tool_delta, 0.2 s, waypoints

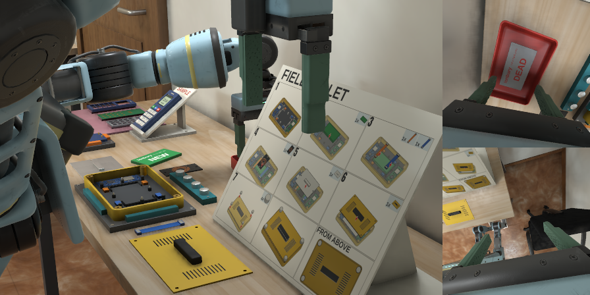R 52 182 695, -1 100 -1, 42 0 -91, 110. L 66 471 1447, 0 100 0, -91 0 -42, 80. Base. Camera 1283, -1 31 95, 100 3 0

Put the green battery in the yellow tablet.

R500499500 L469528486500500462500
